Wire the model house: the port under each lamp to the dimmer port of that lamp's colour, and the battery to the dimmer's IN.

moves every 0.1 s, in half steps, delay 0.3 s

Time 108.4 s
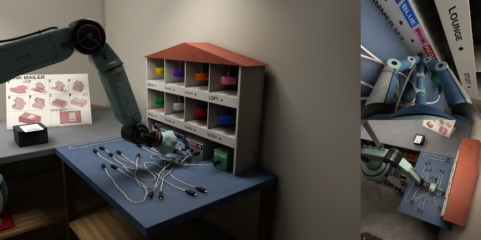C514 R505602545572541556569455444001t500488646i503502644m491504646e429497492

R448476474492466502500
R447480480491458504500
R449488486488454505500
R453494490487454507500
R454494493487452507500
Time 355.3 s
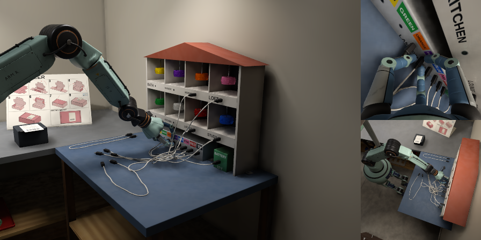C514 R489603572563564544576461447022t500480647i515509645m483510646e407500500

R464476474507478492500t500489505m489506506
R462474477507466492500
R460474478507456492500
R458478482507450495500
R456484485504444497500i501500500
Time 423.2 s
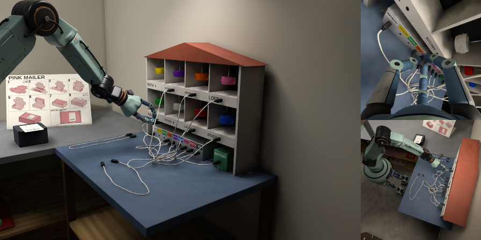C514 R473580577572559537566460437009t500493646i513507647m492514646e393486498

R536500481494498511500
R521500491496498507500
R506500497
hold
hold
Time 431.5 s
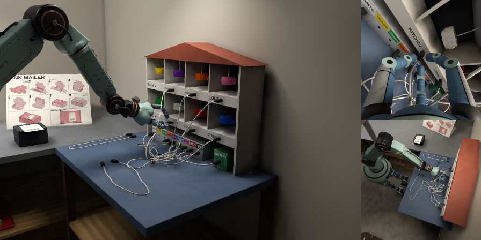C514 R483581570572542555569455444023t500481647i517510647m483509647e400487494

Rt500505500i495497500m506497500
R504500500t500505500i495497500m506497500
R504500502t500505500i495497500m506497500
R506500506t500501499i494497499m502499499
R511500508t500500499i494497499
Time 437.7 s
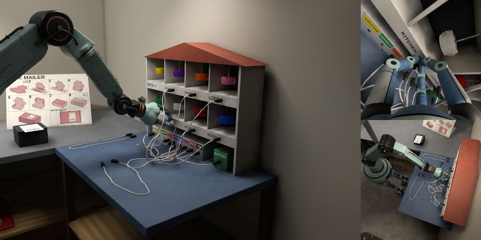C514 R488581574572540556569454444001t500487646i501500644m491507647e403491495

Rt500524485i475486477m530480474
Ri475486476
Rt500524485i475489477m524480476
Rt500523485i475489476m523479476
R500504496t500494502i515512504m487501503
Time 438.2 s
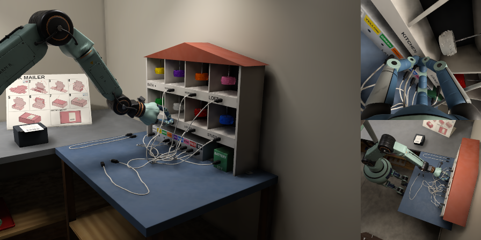C514 R488581573572540556569454444000t500490645i499496643m500508644e403491495

R499504497t500490502i519513505m482502503
R501502498
R500498500m490500501
R499496502m495499501
hold
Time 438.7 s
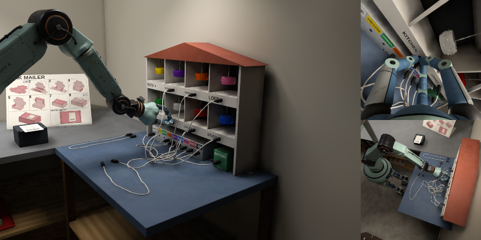C514 R488581573572540556569454444016t500482647i512507646m488511646e403491495

hold
hold
R490498493t500501500
R479496484m501500500
R469488477500498500500
R464482474497490501500
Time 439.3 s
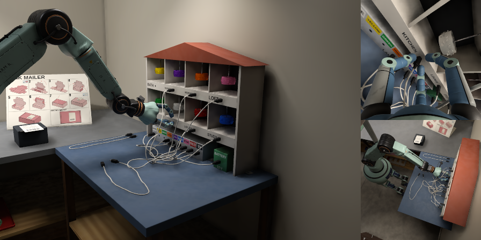C514 R487581573572540556569454444023t500480647i517510647m483510647e402490495

R452478472496470500500
R441478475492452498500
R438488480489444499500
R442498482488440501500
R449508477488436501500
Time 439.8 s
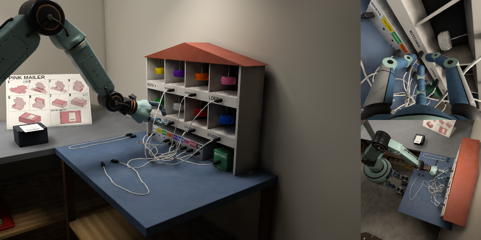C514 R475576566560542568578452461022t500481647i517510647m484510647e398481486

R457514470488434501500
R464520462488432501500
R470522459488434501500
R476524455487432500500
R479526455487430500500
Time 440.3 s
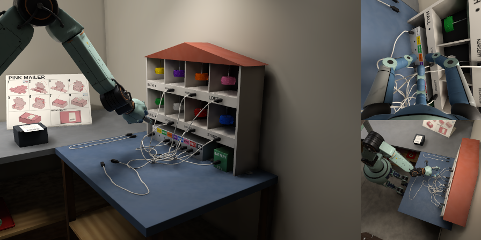C514 R460577560514549586585450515022t500481647i517510647m484510647e403479478

R482528454487432500500
R485532453487432500500
R488536450488432501500
R490542447488432501500
R495550443488436501500
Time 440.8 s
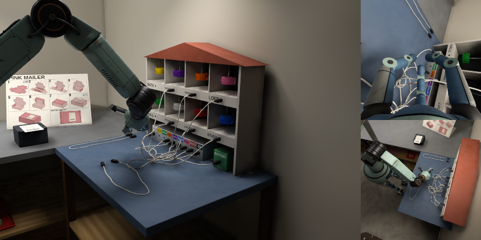C514 R452584548464559572558454567022t500481647i517510647m484510647e415490476

R497556442489444499500
R498552449494466499500
R497542460
R499524477
R500508491
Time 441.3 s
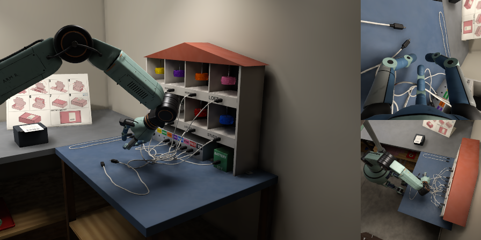C514 R450598532434564540517461591022t500481647i517510647m484510647e425506479

R501500498498498499500
hold
R499500502500500500500
hold
R500500500
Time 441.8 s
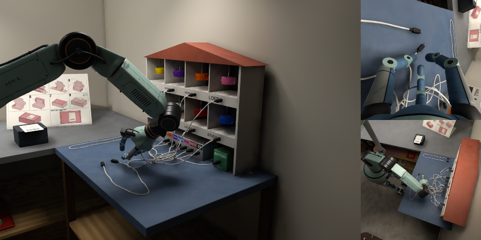C514 R450601528434565538515462591022t500481647i517510647m484510647e426507479

hold
R499500502
R484502509
R465504518
R454510523
R453520524
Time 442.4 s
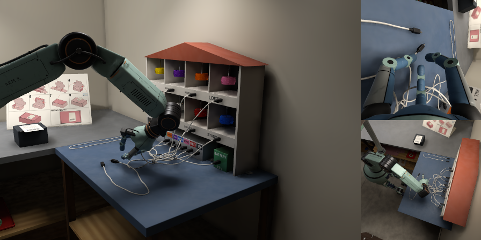C514 R447601530434564539516461591022t500481647i517510647m484510647e426506479

R468526517
R486528509
R496526503
R500522500
R500514500
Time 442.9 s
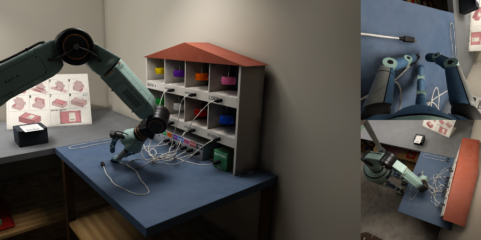C514 R439606534434564539516462591022t500481647i517510647m484510647e423505483

R500508500500500500500
Rt500497501m499499500
Rt500496501
hold
Rt500495502m498499500
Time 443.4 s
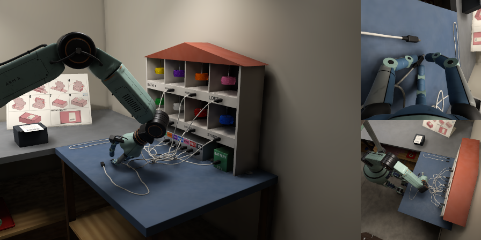C514 R438609534434564538516462591020t500484645i517510647m485510647e424507483

Rm498499500
Rt500494502
Rt500507501i496498499m508494500
Rt500521494i496498500m519488491
Rm517489491
Rt500513495m513488491
Rt500509496m512484490
Rm511483490
hold
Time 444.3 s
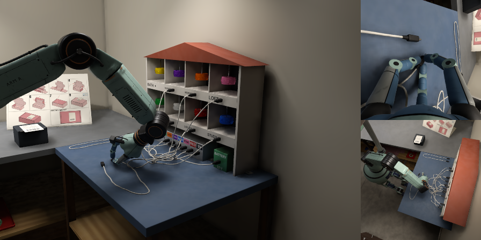C514 R439609534434564539516462591010t500492646i513508647m491512647e424507483

R500500500
hold
hold
R498486499501502498500
R494470499504506500500
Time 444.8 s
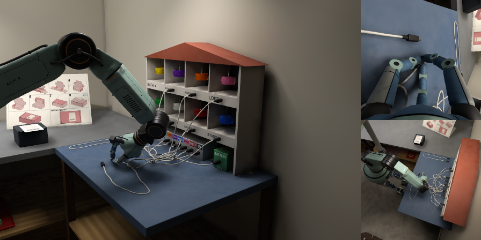C514 R439609534434564539516462591010t500491646i513508647m491512646e424507483

R483458502513524505500
R472456510524542511500
R473462524529554509500
R480472537526558507500
R489482542521558502500
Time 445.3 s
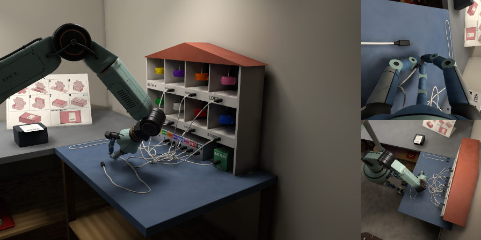C514 R435600536443555560537452579010t500491647i513508647m491511646e421498479

R496486546516556500500
R500488543509554496500
R502490542505550491500
R505492541501546489500
R509492541498544487500
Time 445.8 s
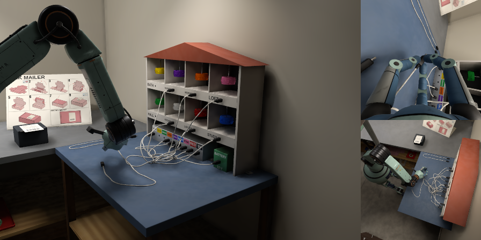C514 R434595547479544587568443546010t500491647i513508647m491511646e413488478

R512492541495542488500
R513494539494538490500
R518494539492538489500
R520494538491538491500
R523496537491538495500
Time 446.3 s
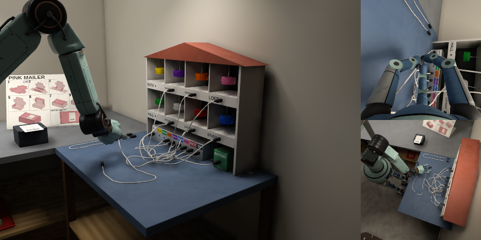C514 R437594558518547586574436519010t500491647i513508647m491511646e402482484

R527496535492538498500
R529496534495538502500
R532496533495538504500
R534498534498540508500
R537500533501540512500
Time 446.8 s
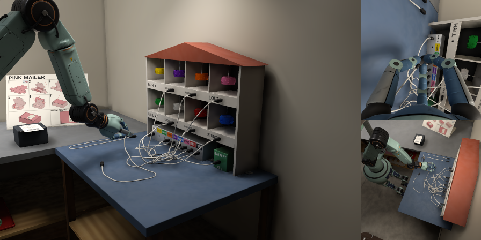C514 R446593568550553568575434496010t500491647i513508647m491511646e394481492

R539502533502540517500
R542506532505538521500
R546512532508538523500
R551518532512538525500
R556530530514532524500
